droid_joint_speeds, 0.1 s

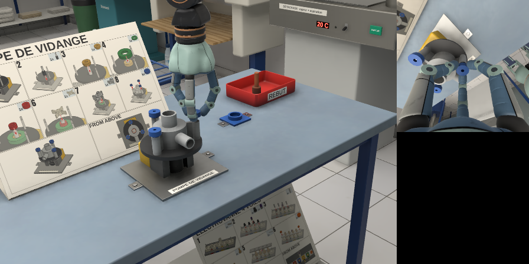R joints -26 26 95 -4 51 -165, 455 229 132, 0 0 -100, -97 -24 0, 20, tips 0 -18 146, 15 8 146, -16 9 146. Torso joints 274. Base. Camera -247 751 514, 72 -54 -44, -62 -78 -5

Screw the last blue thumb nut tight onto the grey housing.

[0.00, 0.01, 0.02, 0.00, -0.03, 0.00, 0.97, 0.000, 0.000, 0.000, 0.000, 0.000, 0.000, 0.000, 0.000, 0.000, 0.000, 0.000, 0.000, 0.00]
